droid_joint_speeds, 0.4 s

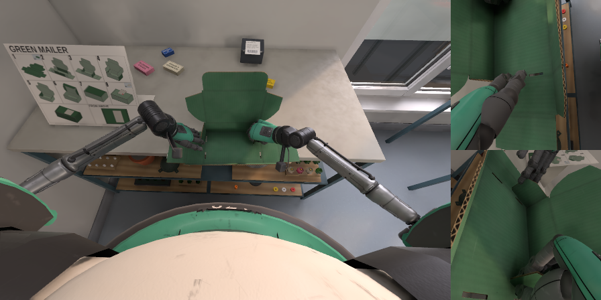R joints 13 39 -42 98 56 -32 -51, 445 -100 799, 39 4 -92, 31 93 17, 0, tips 15 37 122, 21 48 125, 5 49 123, -12 50 121, -28 53 109. L joints 21 47 -46 115 38 -78 -7, 359 187 839, -12 42 -90, -57 72 41, 27, tips 56 -104 74, 26 -143 97, 0 -148 108, -18 -145 97, -39 -121 88. Torso joints 347. Base. Head 2 60. Camera 76 4 1385, 47 2 -88, 4 -100 0

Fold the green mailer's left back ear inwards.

[0.00, 0.00, 0.00, 0.00, 0.01, 0.00, 0.00, 1.00, 0.000, 0.000, 0.000, 0.000, 0.000, 0.000, 0.000, 0.000, 0.000, 0.000, 0.000, 0.000, 0.000, 0.000, 0.000, 0.01, -0.31, 0.00, -0.06, -0.15, -0.25, 0.58, 0.70, 0.000, 0.000, 0.000, 0.001, -0.005, -0.002, 0.000, 0.005, 0.004, 0.000, 0.000, 0.000, 0.000, 0.000, 0.000, 0.000, 0.000, 0.000, 0.000, 0.00, 0.00]
